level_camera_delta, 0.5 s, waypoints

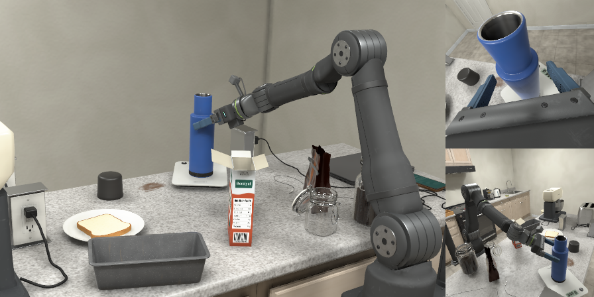R -28 462 1802, -75 47 47, 53 0 85, 101. Camera 1566, 1 29 96, 100 -4 0

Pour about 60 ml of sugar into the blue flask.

R525451400481500495500
